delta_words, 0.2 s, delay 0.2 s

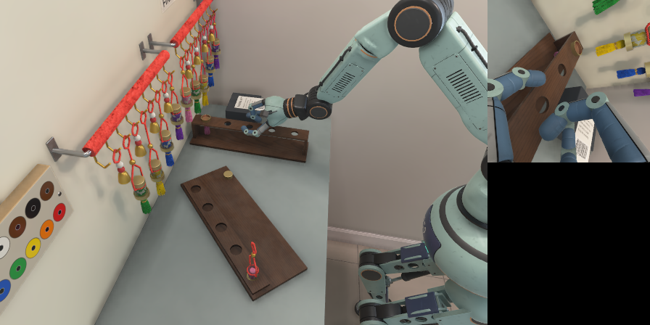R 5 668 913, -86 42 30, 7 -49 87, 50, tips 0 -40 140, -18 -11 95, -33 19 147. Base. Camera 1564, 0 69 72, 100 0 0

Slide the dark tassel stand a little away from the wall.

R open 5t500498499i500500500m495503500
